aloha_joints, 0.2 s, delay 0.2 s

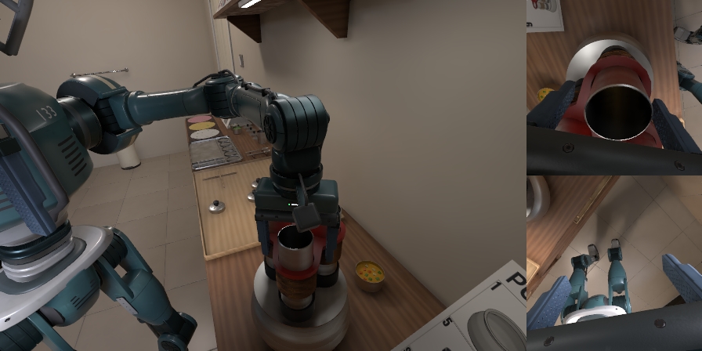R joints 129 47 -96 109 -57 103 -116, 369 -188 1244, 0 0 -100, 0 -100 0, 110. L joints 95 14 -91 66 94 -93 -32, 553 63 1065, -1 1 -100, -100 -10 0, 90. Torso joints 460. Base. Camera 613 -223 1364, -31 82 -48, 95 31 -8
[1.657, 0.249, -1.591, 1.159, 1.647, -1.615, -0.561, 0.82, 2.256, 0.816, -1.681, 1.896, -0.998, 1.791, -2.024, 1.00, 0.460, 0.000, 0.000, 0.000]

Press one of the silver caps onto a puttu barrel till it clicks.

[1.773, 0.232, -1.575, 1.109, 1.728, -1.705, -0.585, 0.82, 2.256, 0.816, -1.681, 1.896, -0.997, 1.791, -2.024, 1.00, 0.460, 0.000, 0.000, 0.000]
